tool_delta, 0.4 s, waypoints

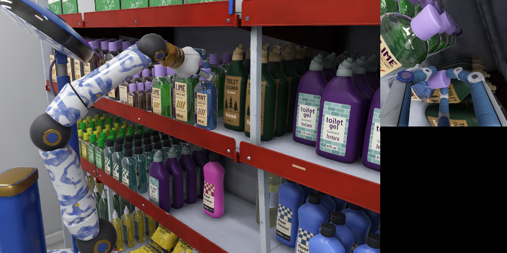R 47 135 1131, 57 32 75, 79 -48 -40, 27, tips 0 -25 146, 12 7 143, -22 14 147. Camera 696, 0 27 96, 100 1 0

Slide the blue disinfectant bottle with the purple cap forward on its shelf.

R507507491500500500485t500516492i491495495m521485489
